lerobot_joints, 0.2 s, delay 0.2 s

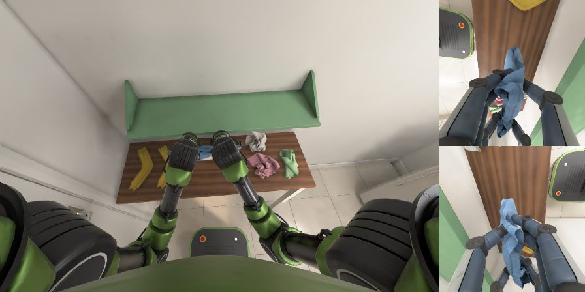R joints -38 0 130 -26 -80 -151, 465 3 1149, 25 9 -96, -97 -4 -26, 0, tips 0 -7 146, 12 7 147, -12 5 147. L joints -25 -8 138 -23 -79 -153, 456 105 1149, 27 -5 -96, 96 13 26, 1, tips 0 13 145, 12 -5 147, -12 -6 148. Torso joints 789. Base. Camera 101 1 1780, 52 0 -85, 0 -100 0
{"right_j1.pos": -37.9, "right_j2.pos": 0.3, "right_j3.pos": 129.6, "right_j4.pos": -25.8, "right_j5.pos": -80.0, "right_j6.pos": -150.5, "right_grip.pos": 0, "right_thumb_x.pos": 0.0, "right_thumb_y.pos": -7.2, "right_thumb_z.pos": 145.8, "right_index_x.pos": 11.5, "right_index_y.pos": 6.7, "right_index_z.pos": 147.3, "right_middle_x.pos": -11.5, "right_middle_y.pos": 5.0, "right_middle_z.pos": 146.8, "left_j1.pos": -24.8, "left_j2.pos": -7.9, "left_j3.pos": 138.1, "left_j4.pos": -23.1, "left_j5.pos": -79.1, "left_j6.pos": -153.0, "left_grip.pos": 1, "left_thumb_x.pos": 0.0, "left_thumb_y.pos": 12.6, "left_thumb_z.pos": 145.2, "left_index_x.pos": 11.5, "left_index_y.pos": -4.5, "left_index_z.pos": 147.3, "left_middle_x.pos": -11.5, "left_middle_y.pos": -6.3, "left_middle_z.pos": 147.7, "t1.pos": 788.9, "forward.pos": 0.0, "left.pos": 0.0, "turn_left.pos": 0.0}

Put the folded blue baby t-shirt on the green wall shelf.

{"right_j1.pos": -37.8, "right_j2.pos": 0.0, "right_j3.pos": 129.3, "right_j4.pos": -25.7, "right_j5.pos": -79.5, "right_j6.pos": -150.4, "right_grip.pos": 0, "right_thumb_x.pos": 0.0, "right_thumb_y.pos": 17.8, "right_thumb_z.pos": 131.4, "right_index_x.pos": 11.5, "right_index_y.pos": -13.0, "right_index_z.pos": 137.0, "right_middle_x.pos": -11.5, "right_middle_y.pos": -13.5, "right_middle_z.pos": 137.2, "left_j1.pos": -24.9, "left_j2.pos": -8.2, "left_j3.pos": 137.9, "left_j4.pos": -23.2, "left_j5.pos": -78.7, "left_j6.pos": -152.7, "left_grip.pos": 0, "left_thumb_x.pos": 0.0, "left_thumb_y.pos": -12.2, "left_thumb_z.pos": 132.2, "left_index_x.pos": 11.5, "left_index_y.pos": 15.2, "left_index_z.pos": 136.7, "left_middle_x.pos": -11.5, "left_middle_y.pos": 14.3, "left_middle_z.pos": 137.1, "t1.pos": 830.7, "forward.pos": 0.0, "left.pos": 0.0, "turn_left.pos": 0.0}
